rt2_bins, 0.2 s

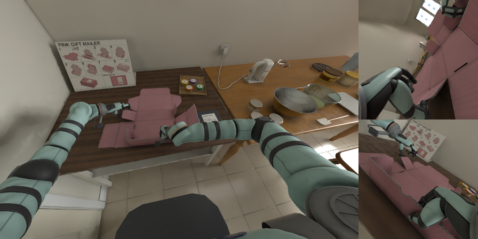R 453 0 37, -6 28 -96, 99 11 -3, 0, tips 16 26 104, 17 35 101, 4 34 101. L 662 188 47, 34 -33 -88, -33 84 -43, 28, tips 13 -11 90, 13 -68 92, 5 -36 62. Base. Head -11 43. Camera 152 -15 580, 60 -14 -79, -19 -98 3

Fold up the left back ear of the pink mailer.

0 128 128 128 128 128 128 255 128 128 128 128 128 128 128 128 128 128 126 131 127 126 126 168 128 128 128 128 128 128 128 128 128 128 128 128 128 128
